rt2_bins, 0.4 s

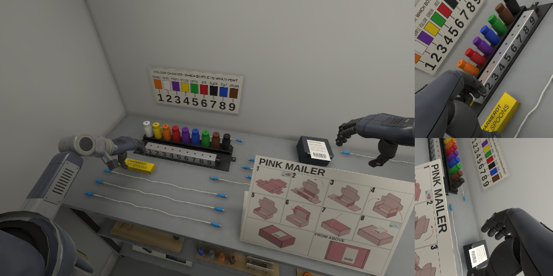R 522 -250 1181, 25 -10 -96, 64 77 9, 65, tips 15 6 124, 20 87 125, 4 86 125, -13 87 122, -28 89 109. L 494 435 960, 15 7 -99, -93 36 -11, 67, tips 15 -6 124, 21 -87 125, 4 -87 125, -12 -88 121, -27 -88 109. Base. Head 16 43. Camera 113 23 1525, 70 20 -68, 28 -96 0

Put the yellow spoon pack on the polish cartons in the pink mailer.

0 128 128 128 128 128 128 80 128 128 128 128 128 128 128 128 128 128 128 128 128 128 128 152 151 110 109 142 198 78 128 128 128 128 128 128 128 128 128 128 128 128 128 128 128 128 128 128 128 128
